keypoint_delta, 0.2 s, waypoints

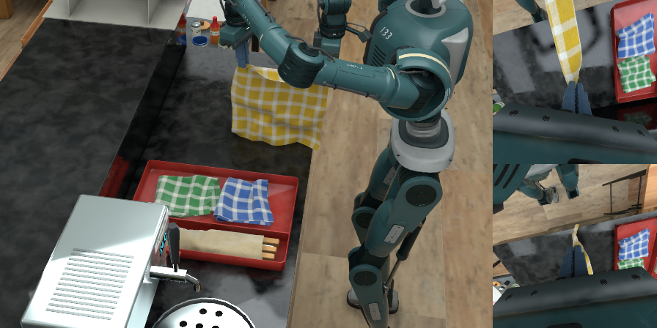R 225 1104 1579, -1 100 -1, -15 -1 -99, 3. L 4 1094 1613, 10 99 -2, -58 4 -82, 3. Base. Camera 1359, 1 67 74, 100 -1 0

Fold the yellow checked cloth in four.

R502508510500500504499500495 L502508510497500496502500503 B500500500
